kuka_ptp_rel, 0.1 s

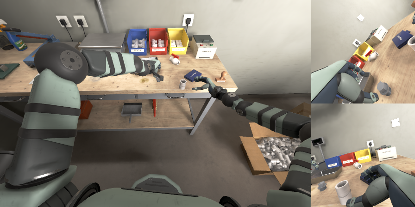R joints 95 51 51 85 -24 -2 -17, 652 -181 956, 28 89 -37, 96 -22 18, 60, tips 13 3 105, 18 76 106, 3 76 105, -10 76 102. L joints 123 5 32 79 14 12 -24, 697 43 992, 36 -10 -93, -89 26 -38, 34, tips 13 -7 105, 13 -71 105, 5 -37 63, -8 -34 55. Torso joints 699. Camera 130 5 1425, 61 5 -79, 8 -100 0

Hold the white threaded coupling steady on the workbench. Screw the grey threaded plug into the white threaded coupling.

R: GRIP(60.5)
